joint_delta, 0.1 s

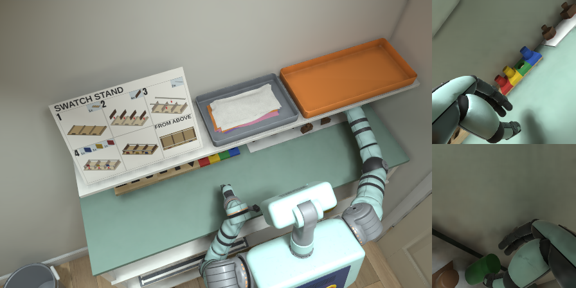R joints 52 55 -8 60 60 -69 34, 682 -523 76, 14 -4 -99, 94 -31 14, 40, tips 12 13 104, 17 65 105, 3 65 105. L joints 30 9 -30 144 42 -147 89, 418 101 103, 24 1 -97, -97 -1 -24, 18, tips 13 -24 104, 18 -54 105, 3 -55 105. Torso joints 172. Base. Camera -140 296 1449, 51 -15 -85, -34 -94 -4

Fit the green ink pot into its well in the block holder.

R500492496484488522490500t500500500m500500500 L500500500500500500500499t500500500m500500500 B500500500
